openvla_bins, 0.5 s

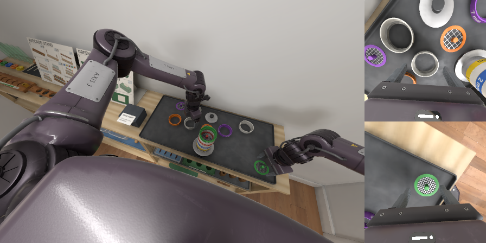R 411 219 608, 0 54 84, 16 83 -53, 77. L 55 -11 730, 0 54 84, 42 77 -49, 95. Base. Camera 670, 0 -54 -84

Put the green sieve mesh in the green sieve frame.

128 133 135 129 128 128 75 128 128 128 128 128 128 220 128 128 128
